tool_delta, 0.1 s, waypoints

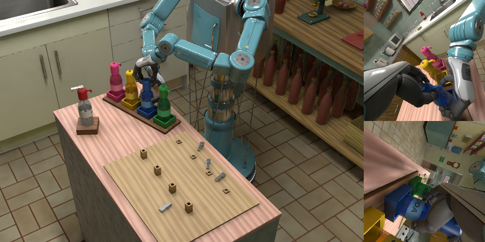R -138 1126 1522, -48 42 -77, 85 0 -52, 47, tips 16 10 124, 21 73 125, 4 72 126. L -143 1037 1526, 0 100 0, 95 0 -30, 26, tips 22 -25 124, 24 -67 125, 5 -67 125. Base. Camera 2098, 0 63 77, 100 0 0

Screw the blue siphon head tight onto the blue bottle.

R500501500499500500485t501528496i499482495m500490497 L500500500500500514485t492476492i498512497m500511496 B500501500
